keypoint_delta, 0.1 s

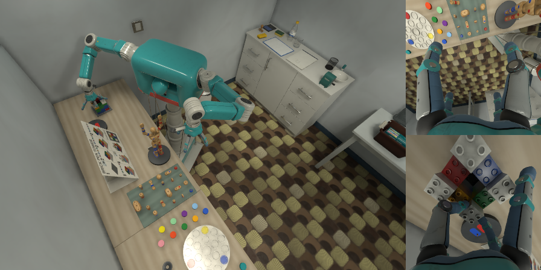R -743 1222 1029, -2 100 -1, 65 1 -76, 25, tips 0 -19 122, 91 0 113, 0 19 120, -95 0 109. L 5 804 496, 0 100 0, -91 0 41, 126, tips 0 73 123, 73 0 123, 0 -73 123, -73 0 123. Base. Camera 1321, 6 84 54, 100 -7 0

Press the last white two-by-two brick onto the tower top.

R499510502512501488492500511t500521489i505500496m500471482r498500499 L497500500501499499501499499 B500500500
